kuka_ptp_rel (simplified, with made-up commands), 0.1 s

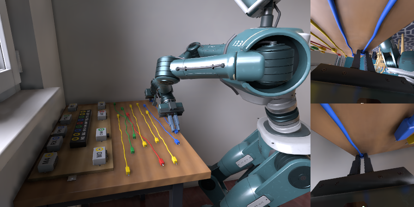R joints 91 41 -125 90 44 -82 -51, 548 -386 775, 37 -68 -64, 88 47 0, 12. L joints 84 -14 -119 67 111 -110 18, 330 17 775, -36 67 -64, -88 -48 0, 12. Torso joints 311. Base. Camera 209 839 1155, 24 -92 -30, -97 -25 0

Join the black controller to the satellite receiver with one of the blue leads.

R: GRIP(0.0)
L: GRIP(0.0)
